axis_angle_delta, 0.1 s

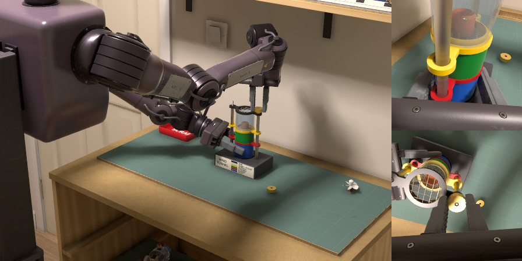R 660 -148 218, 0 0 -100, 45 -89 0, 23. L 657 -100 79, 34 -89 -31, -93 -36 0, 54. Base. Camera -756 -1176 910, 68 61 -40, 67 -74 0

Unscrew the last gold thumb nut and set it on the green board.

right position: 0.0 0.0 -0.1; rotation: 0.02 0.02 1.00 21.1; gripper: 3.3
left position: 0.0 0.0 0.0; rotation: -0.60 0.35 -0.72 0.1; gripper: 4.5
base: 0.0 0.0 0.0
